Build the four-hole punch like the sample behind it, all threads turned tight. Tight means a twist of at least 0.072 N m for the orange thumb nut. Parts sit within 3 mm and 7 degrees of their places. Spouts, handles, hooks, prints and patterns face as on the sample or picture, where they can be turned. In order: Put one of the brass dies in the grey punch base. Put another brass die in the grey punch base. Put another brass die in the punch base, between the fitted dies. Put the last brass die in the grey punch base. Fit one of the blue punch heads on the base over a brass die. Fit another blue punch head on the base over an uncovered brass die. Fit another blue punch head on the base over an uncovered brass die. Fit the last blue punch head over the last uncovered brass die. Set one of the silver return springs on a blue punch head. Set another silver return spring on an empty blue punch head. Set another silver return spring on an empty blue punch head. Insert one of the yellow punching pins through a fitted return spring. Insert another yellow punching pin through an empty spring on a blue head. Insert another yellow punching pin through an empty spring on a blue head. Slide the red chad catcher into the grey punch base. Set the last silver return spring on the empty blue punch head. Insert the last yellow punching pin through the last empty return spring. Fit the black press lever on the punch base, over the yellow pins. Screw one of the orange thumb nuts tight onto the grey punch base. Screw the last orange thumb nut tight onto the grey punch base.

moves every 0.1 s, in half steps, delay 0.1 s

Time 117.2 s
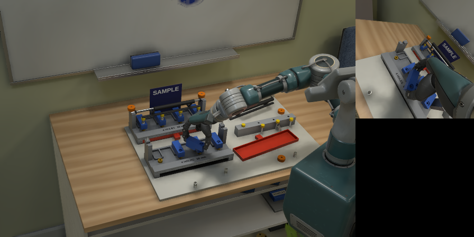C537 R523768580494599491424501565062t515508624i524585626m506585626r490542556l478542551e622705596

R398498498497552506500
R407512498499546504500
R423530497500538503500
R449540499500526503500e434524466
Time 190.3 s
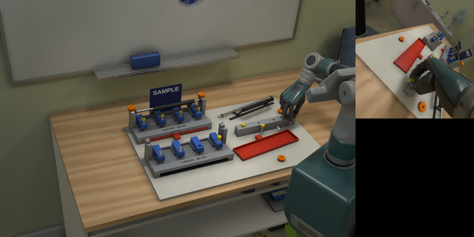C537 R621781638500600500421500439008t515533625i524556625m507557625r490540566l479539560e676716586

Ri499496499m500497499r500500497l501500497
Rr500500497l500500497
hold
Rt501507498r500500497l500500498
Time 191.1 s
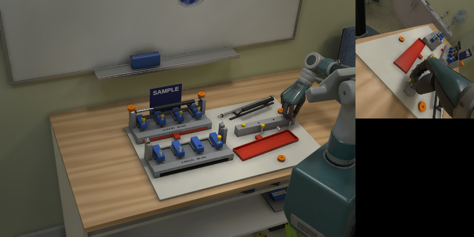C537 R621780638500600500421500439004t516537624i524555625m507557625r490540559l479540553e676716586

R501490493t500504499r500502499l500501499
hold
R501496496m500499500
Rt499498502i501498501m500497501r500498509l501498507
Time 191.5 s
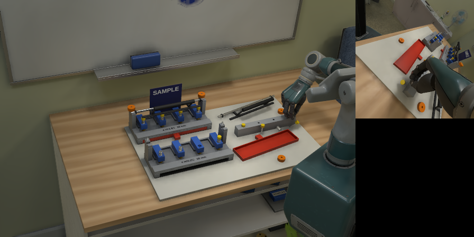C537 R621779637500600500421500439000t516542622i523553624m506554624r490542558l478541552e677716586

Rt499499502
Rt499500502i500497501m500497501r500499507
Rt499500500i500499500m500499500
Rt501506498i499496499m500496499r500501499l500501500
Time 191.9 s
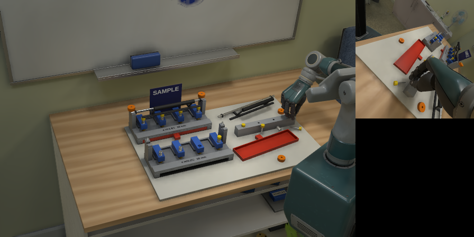C537 R622779637500600500421500439000t515540625i524552626m507552625r490540566l479539559e677716586

Rt501507498r500500497l500501498
Rt501505499m500497499r500500497l500500497
Rm499499499r500500497l500500497
Rt500504499i500500499l500500499
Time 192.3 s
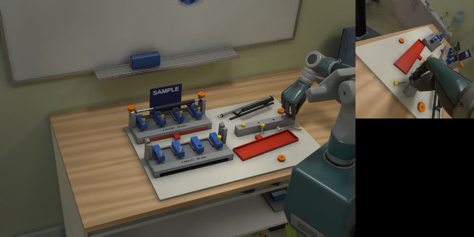C537 R622779637500600500421500439000t515541625i523549625m507550625r490540563l479539557e677716586

Rr500501500
Rr500500501l500500501
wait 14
Ri501501500
hold
hold
Rt501503498i500502500
Rt501503499
Rt501504499l501500501
Rt501506499i500501500m500498500r500500499l501500500
Rt500505499i501505502m500498499
Rt500494501i502512503m499493493
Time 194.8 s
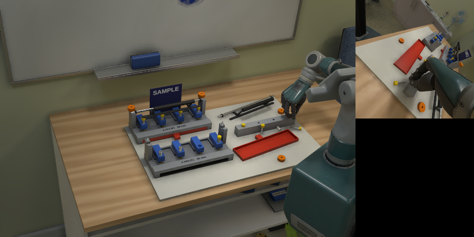C537 R622779637500600500421500439000t514541625i523548625m506550625r490540563l479539557e677716586

Rt499473503i501533504m499487476r500500501
Rt498463502i496544501m499490460r500500502l500500501
Rt501461499i493541498m501500459l500500502
Rt502471496i494525496r500500502
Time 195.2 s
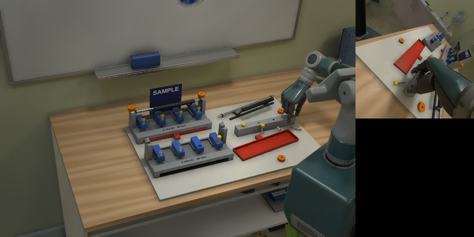C537 R622779637500600500421500439034t513512628i522584629m505537592r490540564l479539557e677716586

Rt502481496i495515496r500500502l500500502
Ri497508497m501502497
Rm500501499
hold
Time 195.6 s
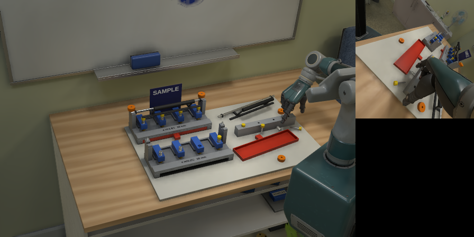C537 R621779637500600500421500439069t515489623i516604625m506543575r490540566l479539560e677716586

hold
R500496497t500503501i500498501
R501494496503496503500t500511502i500488502
R505490494509492505500t500516501i500483501
R511492491516486512500
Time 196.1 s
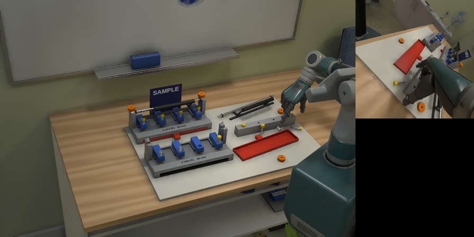C537 R622779637499600501421500438066t515491624i516602625m506544575r490540566l479539560e678716586

R515496490519480518500t500509500i500490500
R519502488521474522500t500510500i500489500
R519504488524472525500t500514500i500487500
R522506488524472527500i500488500
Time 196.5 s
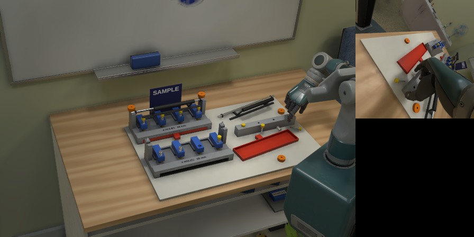C537 R624778636489599511429500430045t515505625i516586625m506544575r490540566l479539560e684716581

R524508489522472529500t500510500i500488500
R522510491521470530500t500509500i500496500
R521512489520470532500t500509500i499495500
R522516491515472531500t500500499i500496499m500500499
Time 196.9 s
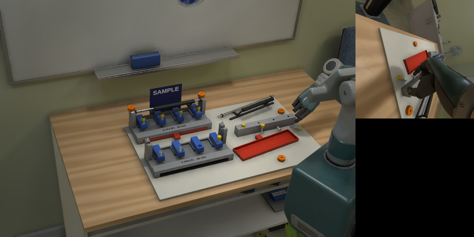C537 R628780635463590523447500415021t515521625i516570625m506544575r490540566l479539560e691717576

R519516491512474528500t500504498i500490498m500500498r500500498l500500498
R514516494511482521500t500499500i499500500m501500500r499500500l500499500
R507516495506488514500t500506500i500498500m501500500r500500499l500500499
R504512496t501510499i501494499m500500497r500500498l500501498
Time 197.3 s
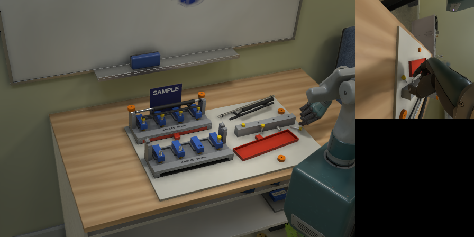C537 R631783633442578523463500407014t515525623i515564624m506543573r490540565l479539559e692718575

R501508496500498503500t500502500i500501500m499500501r500500501l500500501
R500504497501498501500t500501500i500498500m499500501r500500501l501500501
Rt499495501i499505501r500500502l500500501
Rm500500501
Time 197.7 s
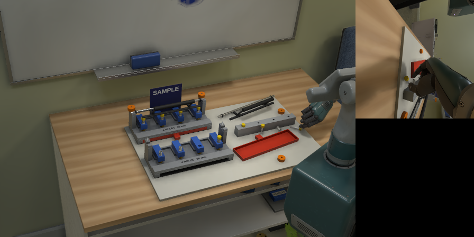C537 R632785633438575522466500406009t516530624i516564625m506543573r490540565l479539559e691718576

hold
R500498497t500499500l501500501
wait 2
R498506496
R500514494
R500518494
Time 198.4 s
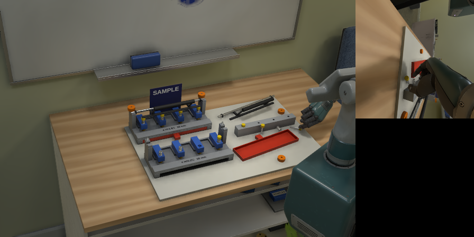C537 R631786633438575522466500406013t515527624i515566625m506543574r490540566l479539560e691718576

R500518497
R500516497
R500512497
R500506497
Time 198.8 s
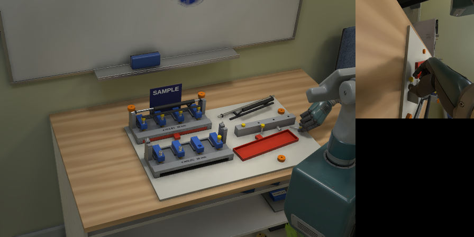C537 R631790633438575522466500406013t515527624i515566625m506543574r490540566l479539560e690719577

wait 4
Rt500504500i500496500
hold
Rt500504500i500496500
Rt500504500i500495500
